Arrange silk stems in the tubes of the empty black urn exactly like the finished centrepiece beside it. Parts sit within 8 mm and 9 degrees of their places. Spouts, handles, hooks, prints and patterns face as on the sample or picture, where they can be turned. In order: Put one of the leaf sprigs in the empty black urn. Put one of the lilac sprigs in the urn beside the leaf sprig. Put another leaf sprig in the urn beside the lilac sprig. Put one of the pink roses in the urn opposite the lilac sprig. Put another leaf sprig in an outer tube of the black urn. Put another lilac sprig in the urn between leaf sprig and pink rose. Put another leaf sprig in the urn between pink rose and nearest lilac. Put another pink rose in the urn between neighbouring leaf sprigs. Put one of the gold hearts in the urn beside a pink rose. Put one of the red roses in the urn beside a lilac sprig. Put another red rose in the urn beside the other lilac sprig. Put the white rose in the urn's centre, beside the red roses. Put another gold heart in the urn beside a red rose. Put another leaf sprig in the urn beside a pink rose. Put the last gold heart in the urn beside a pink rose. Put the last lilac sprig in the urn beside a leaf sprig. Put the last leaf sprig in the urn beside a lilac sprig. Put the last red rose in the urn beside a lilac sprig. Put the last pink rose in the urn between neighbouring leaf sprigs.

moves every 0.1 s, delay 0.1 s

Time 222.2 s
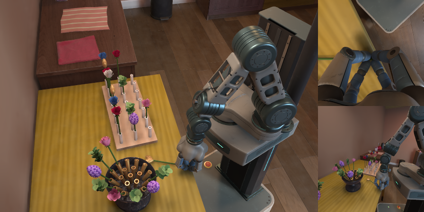C545 R532757420495600501551504414008t500486657i515500657m500513657r486500657e567627425

Ri495498498r502498499
Ri495498498r502498499
Ri495498497r502498499
Rt500501500i498499499m500497499r501499500
Rt500499500i500500501m500499500r499500500
Rt500498500i502500500m500502500r498500500
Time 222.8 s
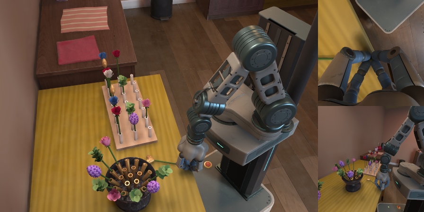C545 R532757420496600501552503414009t500486657i515500657m500514658r486500657e567627425

Rt500496500i504500500m500504500r496500500
Rt500490500i511500499m500512499r489500500
Rt500479500i523500499m500524499r478500500
Rt500481500i519500500m500521500r481500501
Rm500513500
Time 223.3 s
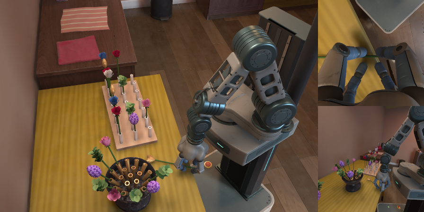C545 R532757420496600501551503414049t500466657i534500657m500534657r467500657e567627425

hold
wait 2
Rr499500500
R500495500
R499487500500502500500
R498485501500505500500
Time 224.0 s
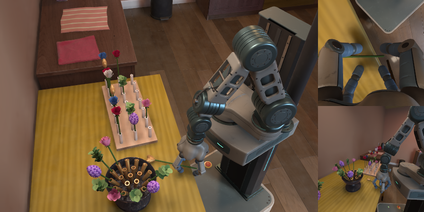C545 R532756420496600501551503414058t500462657i539500657m500538657r462500658e569626425

R497488501500510500500
R495492501500515500500
R493493502500518500500
R489494504499519500500
R486495505499519499500
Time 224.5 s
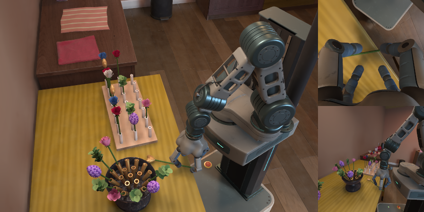C545 R530750421496600502530503405058t500462657i539500657m500538657r462500658e571624425

R485496506499519499500
R485497505500519499500
R486497505500519500500
R487498504499519500500
R486499505499519500500
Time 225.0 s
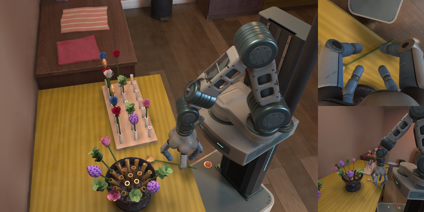C545 R522748424497600502495502400058t500462657i539500657m500538657r462500658e566625425

R486500505500519500500
R487500504500518500500
R487499504499518500500
R487500505499519499500
R486500505499519499500
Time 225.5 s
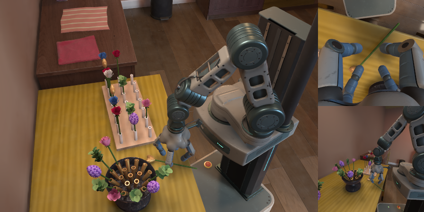C545 R515748426498600501462501408058t500462657i539500657m500538657r462500658e559625425

R486500504500519500500
R487499504500519500500
R487500504499519500500e491504503
R486500503499519500500
R487500502499518500500
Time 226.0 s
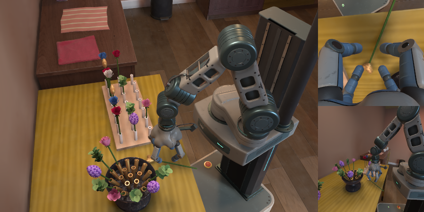C545 R508748428500600501432500427058t500462657i539500657m500538657r462500658e553627425

R488500502500517500500
R486502501500513500500
R482504501500509500500
R479507499
R478509498
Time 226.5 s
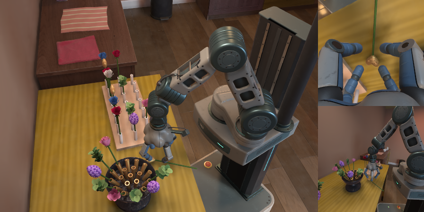C545 R500749429500600501416501445058t500462657i539500657m500538657r462500658e545629425

R484508498
R492504499
hold
hold
R500500501500501500500
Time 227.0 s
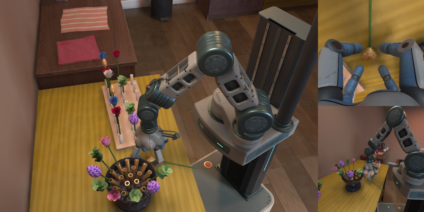C545 R495752428500600500417501445058t500462657i539500657m500538657r462500658e541631425

hold
R500500500
R500501500t500504500i496500500m500496500r504500500
R500506501t500503499i495500499m500496499r506500498
R499511503500501500500t500503500i497500500m500497500r503500500
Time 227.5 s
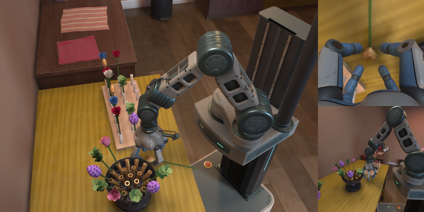C545 R495752428500600501416501446054t500464657i537500657m500537657r464500658e540632425

R499512503t500503499i496500499m500496499r505500498
R499509501t500499500i501500500m500501500r499500500
R500507500t500503500i495500499m500495499r506500499
R500506500t500499501i501500501m500501501r498500501
R500504500
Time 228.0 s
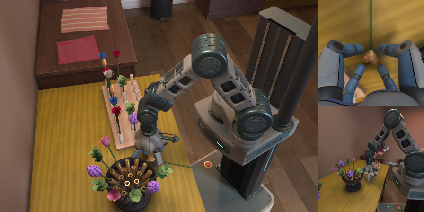C545 R495757429501600500416501446047t500467657i533500656m500533656r469500656e537634425

hold
hold
Rt500505500i495500500m500495500r504500500
Rm500495500
Rt500505500i495500500m500495500r505500500
Rt500505500i495500500m500495500r504500500
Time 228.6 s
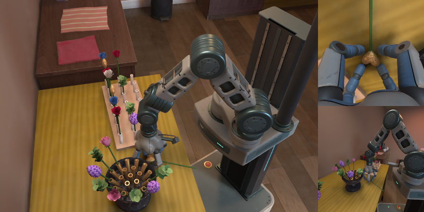C545 R494758429500600501416501446042t500470657i530500657m500530657r469500657e536634425

Rt500505500i495500500m500495500r504500500
Rt500505500i495500500m500495500r505500500
Rt500503500i495500500m500498500r505500500
Rt500500499i498500500m500500499r499500500
Rt500505498i494500497m500493497r506500497
